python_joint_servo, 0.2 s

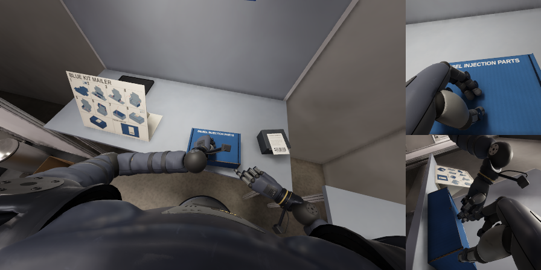R joints -42 38 -5 124 -56 34 40, 297 -136 104, 67 44 -60, -1 81 59, 33, tips 14 14 128, 22 87 129, 5 37 94, -10 41 62, -21 40 56. L joints 28 27 -76 126 -7 -90 107, 392 7 93, 15 -38 -91, -94 -35 -1, 18, tips 15 -30 124, 24 -63 126, 6 -64 125, -10 -40 66, -21 -39 60. Torso joints 752. Base. Camera 117 11 668, 51 8 -86, 16 -99 0
right.servo_j([-0.741, 0.663, -0.084, 2.167, -0.976, 0.589, 0.704])
right.gripper.move(0.033)
right.move_thumb(0.014, 0.014, 0.128)
right.move_index(0.022, 0.087, 0.129)
right.move_middle(0.005, 0.037, 0.094)
right.move_ring(-0.010, 0.041, 0.062)
right.move_little(-0.021, 0.040, 0.056)
left.servo_j([0.485, 0.478, -1.318, 2.194, -0.129, -1.575, 1.869])
left.gripper.move(0.018)
left.move_thumb(0.015, -0.030, 0.124)
left.move_index(0.024, -0.063, 0.126)
left.move_middle(0.006, -0.064, 0.125)
left.move_ring(-0.010, -0.040, 0.066)
left.move_little(-0.021, -0.039, 0.060)
torso.move(0.752)
base.move(0.000, 0.000, 0.000)

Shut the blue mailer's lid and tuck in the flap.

right.servo_j([-0.741, 0.664, -0.084, 2.168, -0.976, 0.588, 0.705])
right.gripper.move(0.067)
right.move_thumb(0.015, -0.011, 0.124)
right.move_index(0.016, 0.104, 0.124)
right.move_middle(0.006, 0.042, 0.076)
right.move_ring(-0.010, 0.040, 0.065)
right.move_little(-0.021, 0.040, 0.058)
left.servo_j([0.482, 0.478, -1.319, 2.189, -0.124, -1.572, 1.871])
left.move_thumb(0.015, -0.029, 0.124)
left.move_middle(0.006, -0.062, 0.125)
left.move_little(-0.021, -0.038, 0.059)
